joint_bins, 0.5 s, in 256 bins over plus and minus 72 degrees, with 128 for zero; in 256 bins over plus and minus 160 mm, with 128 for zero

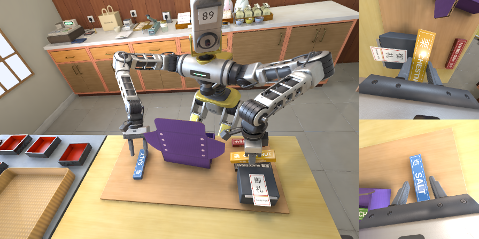R joints 115 26 -125 93 -89 37 39, 573 -65 69, 49 30 -82, 51 -86 -1, 52. L joints -31 124 33 99 115 -89 -44, 409 375 144, -6 9 -99, -94 -35 3, 37. Torso joints 283. Base. Camera 825 436 700, -55 -49 -67, -56 82 -13

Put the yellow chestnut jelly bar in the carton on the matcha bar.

128 128 128 128 128 128 128 120 135 127 134 158 135 142 155 80 128 128 128 128
